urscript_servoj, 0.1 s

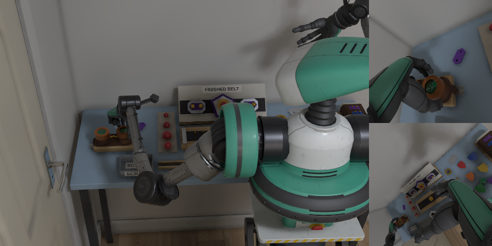R joints 71 22 -20 113 71 -115 135, 441 -44 465, 10 91 -40, 57 -38 -73, 96, tips 15 -12 123, 21 106 124, 4 106 125, -13 107 122, -28 104 102. L joints 5 42 20 96 31 -74 14, 463 543 76, -1 1 -100, -90 -44 0, 63, tips 16 -8 125, 24 -86 126, 7 -86 125, -10 -40 64, -21 -39 59. Torso joints 322. Base. Camera -868 374 1171, 78 -3 -63, -4 -100 0
servoj([1.2472, 0.3914, -0.3556, 1.9706, 1.2465, -2.0004, 2.3555]) # right
rq_move(0) # right
set_thumb([0.015, -0.012, 0.123]) # right
set_index([0.021, 0.106, 0.124]) # right
set_middle([0.004, 0.106, 0.125]) # right
set_ring([-0.013, 0.107, 0.122]) # right
set_little([-0.028, 0.104, 0.102]) # right
servoj([0.0804, 0.7297, 0.3569, 1.6697, 0.5375, -1.2869, 0.2441]) # left
rq_move(87) # left
set_thumb([0.016, -0.008, 0.125]) # left
set_index([0.024, -0.086, 0.126]) # left
set_middle([0.007, -0.086, 0.125]) # left
set_ring([-0.010, -0.040, 0.064]) # left
set_little([-0.021, -0.039, 0.059]) # left
set_torso([0.322])
set_base([0.000, 0.000, 0.0000])

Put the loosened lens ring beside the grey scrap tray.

servoj([1.2478, 0.3914, -0.3564, 1.9692, 1.2457, -2.0002, 2.3549]) # right
servoj([0.0899, 0.8402, 0.3718, 1.4955, 1.0079, -1.2267, -0.3889]) # left
rq_move(86) # left
set_ring([-0.010, -0.040, 0.066]) # left
set_little([-0.021, -0.040, 0.059]) # left
set_base([0.000, 0.000, 0.0001])
